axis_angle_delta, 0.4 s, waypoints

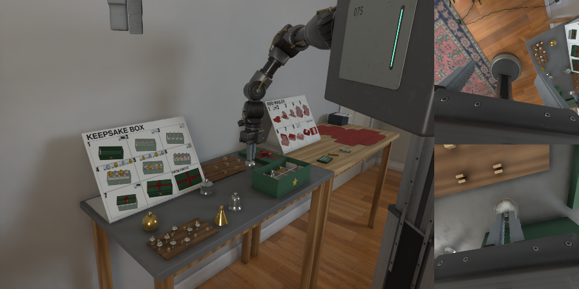R 221 -625 92, 0 0 -100, -77 -63 0, 11. L 571 116 573, 1 0 -100, 0 -100 0, 110. Base. Camera 484 585 546, -9 -95 -31, -100 9 3

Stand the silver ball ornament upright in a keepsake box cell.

right position: -5.8 0.4 7.2; rotation: 0.73 0.67 0.13 0.1; gripper: 0.0
left position: -0.1 0.1 0.0
base: 0.0 0.0 0.0
